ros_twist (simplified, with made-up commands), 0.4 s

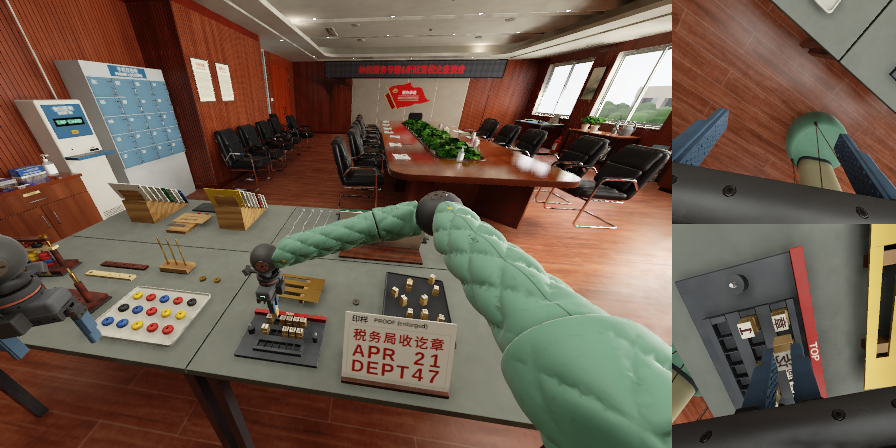R 747 21 101, 0 0 -100, 91 -41 0, 15. L 593 432 293, 0 0 -100, 0 -100 0, 110. Camera 151 -21 734, 84 -25 -48, -28 -96 1

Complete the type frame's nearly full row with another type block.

right_twist: {linear: {x: -0.003, y: -0.006, z: -0.001}, angular: {x: 0.00, y: 0.00, z: 0.00}}
right_gripper: {position: 0.000}
left_twist: {linear: {x: 0.000, y: -0.001, z: 0.000}, angular: {x: 0.00, y: 0.00, z: 0.00}}
left_gripper: {position: 0.110}
